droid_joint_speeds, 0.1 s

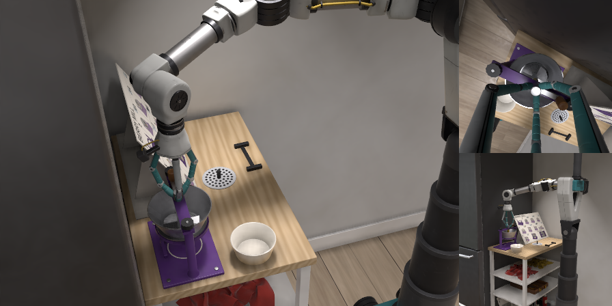R joints 92 23 -112 51 -77 75 -58, 691 -160 191, 2 -4 -100, -10 -99 3, 16, tips 0 -13 197, 11 8 198, -13 10 198. Torso joints 525. Base. Camera 858 849 1109, -23 -75 -62, -95 32 -4

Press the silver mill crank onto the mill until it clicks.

[0.01, 0.01, 0.00, 0.04, -0.01, 0.00, 0.03, 0.70, 0.000, 0.000, 0.000, 0.000, 0.000, 0.000, 0.000, 0.000, 0.000, 0.001, 0.000, 0.000, 0.00]
